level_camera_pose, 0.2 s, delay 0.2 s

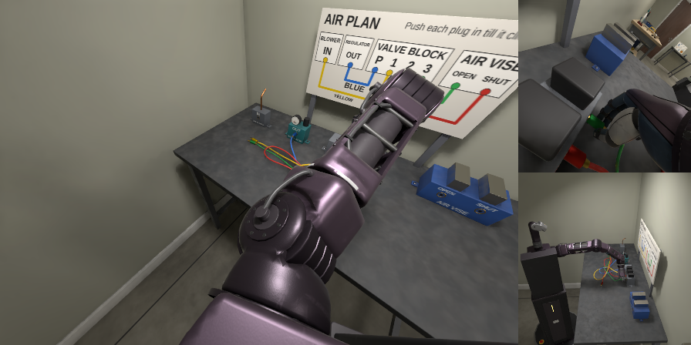R 417 483 461, -2 99 15, 77 11 -62, 9, tips 13 28 104, 20 51 105, 5 47 105, -9 36 47, -19 35 43. Base. Head -71 48. Camera 533, 0 74 67, 100 0 0
R604621365498599515577511438009t500500500i500500500m500500500r500500500l500500500 B500500500 E500500

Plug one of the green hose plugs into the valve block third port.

R606621368498599515578511438000t506537478i497479490m498481489
